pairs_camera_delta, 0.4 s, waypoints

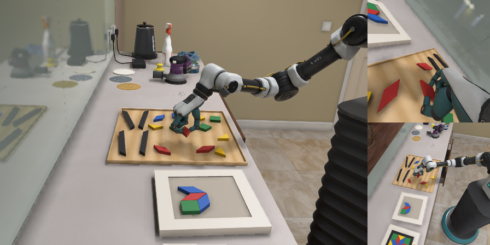R 5 38 1228, -6 92 39, -89 13 -45, 14, tips 17 26 106, 18 67 108, 6 44 63, -10 42 56, -22 41 51. Base. Camera 548, 6 -92 -38

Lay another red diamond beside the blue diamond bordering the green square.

position x=+19 y=+26 z=-89 rotation rx=+0.4 ry=-5.4 rz=-2.3 grip=-14 thumb thumb_x=+1 thumb_y=+2 thumb_z=-2 index index_x=+1 index_y=-6 index_z=-2 middle middle_x=+0 middle_y=+0 middle_z=+0 ring ring_x=+0 ring_y=+0 ring_z=+0 little little_x=+0 little_y=+0 little_z=-1 | base forward=+0 left=+0 turn_left=+0.0
